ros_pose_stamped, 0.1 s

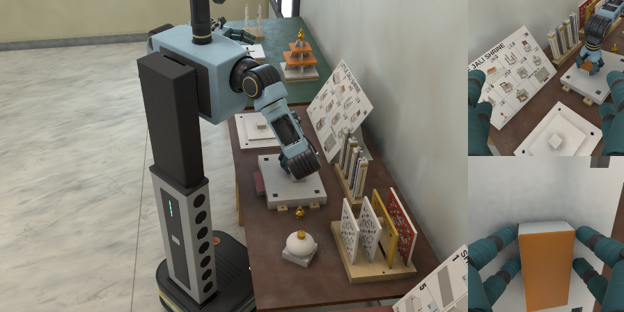R 304 -215 31, 14 -11 -98, 76 -62 18, 57, tips 19 -36 130, 19 37 131, -19 36 131, -19 -36 130. L 387 155 387, 18 -90 -40, -96 -7 -27, 112, tips 19 66 131, 19 -66 131, -19 -66 131, -19 66 131. Base. Camera -849 -1068 1198, 54 57 -62, 71 -71 -3
right_pose: {position: {x: 0.3041, y: -0.2147, z: 0.0308}, orientation: {x: 0.900, y: 0.427, z: 0.043, w: 0.079}}
right_gripper: {position: 0.0565}
right_thumb: {thumb_x: 0.0186, thumb_y: -0.0362, thumb_z: 0.1304}
right_index: {index_x: 0.0186, index_y: 0.0366, index_z: 0.1308}
right_middle: {middle_x: -0.0186, middle_y: 0.0363, middle_z: 0.1307}
right_ring: {ring_x: -0.0186, ring_y: -0.0360, ring_z: 0.1305}
left_pose: {position: {x: 0.3867, y: 0.1548, z: 0.3874}, orientation: {x: 0.561, y: -0.619, z: 0.472, w: 0.281}}
left_gripper: {position: 0.1117}
left_thumb: {thumb_x: 0.0186, thumb_y: 0.0661, thumb_z: 0.1310}
left_index: {index_x: 0.0186, index_y: -0.0662, index_z: 0.1310}
left_middle: {middle_x: -0.0186, middle_y: -0.0662, middle_z: 0.1310}
left_ring: {ring_x: -0.0186, ring_y: 0.0662, ring_z: 0.1310}
base: {forward: 0.0000, left: 0.0000, turn_left: 0.000}

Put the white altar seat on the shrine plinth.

right_pose: {position: {x: 0.3040, y: -0.2145, z: 0.0356}, orientation: {x: 0.900, y: 0.427, z: 0.044, w: 0.080}}
right_gripper: {position: 0.0570}
right_thumb: {thumb_x: 0.0186, thumb_y: -0.0364, thumb_z: 0.1304}
right_index: {index_x: 0.0186, index_y: 0.0369, index_z: 0.1308}
right_middle: {middle_x: -0.0186, middle_y: 0.0367, middle_z: 0.1308}
right_ring: {ring_x: -0.0186, ring_y: -0.0393, ring_z: 0.1316}
left_pose: {position: {x: 0.3867, y: 0.1547, z: 0.3874}, orientation: {x: 0.561, y: -0.619, z: 0.471, w: 0.282}}
base: {forward: 0.0001, left: 0.0000, turn_left: 0.000}
